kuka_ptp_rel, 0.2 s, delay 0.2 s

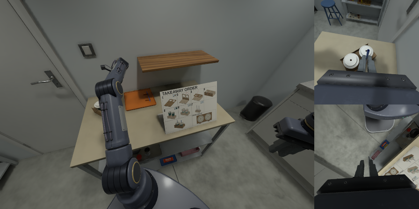R joints -10 -1 6 92 -19 95 16, 356 -233 318, 0 0 -100, 0 100 0, 14. L joints 31 44 -4 39 -57 99 -75, 395 676 208, -55 45 -71, 63 78 0, 5. Torso joints 428. Base. Camera 43 41 665, 62 35 -70, 49 -87 0

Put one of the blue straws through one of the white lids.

L: PTP_REL {A1 2.27, A2 -1.65, A3 -0.26, A4 1.91, A5 0.27, A6 -2.27, A7 -1.13}
L: GRIP(7.4)
